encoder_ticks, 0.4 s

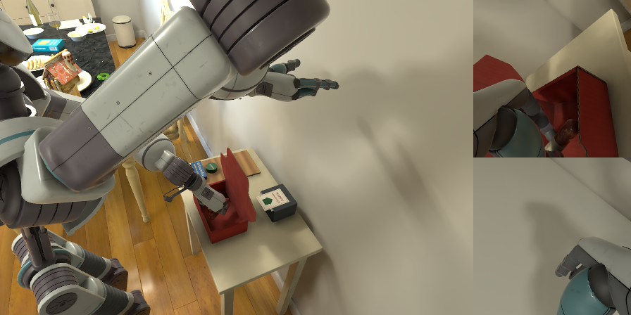R joints -24 147 30 131 -138 105 42, 659 -321 657, 98 -19 -3, -19 -98 0, 83, tips 21 -14 152, 22 125 154, 8 55 93. L joints 56 26 -87 115 15 -60 12, 484 -140 63, 41 12 -90, -25 97 1, 7, tips 22 -39 153, 24 -77 155, 9 -55 83. Torso joints 551. Camera 33 -686 1015, 51 52 -69, 73 -68 3
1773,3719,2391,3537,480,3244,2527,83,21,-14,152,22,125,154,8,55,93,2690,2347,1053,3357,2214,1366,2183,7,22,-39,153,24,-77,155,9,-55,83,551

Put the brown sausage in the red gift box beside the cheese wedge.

1773,3719,2391,3537,480,3244,2527,83,21,-14,152,22,130,153,8,55,93,2667,2345,1045,3319,2193,1406,2185,0,22,-45,152,24,-72,154,9,-55,82,551
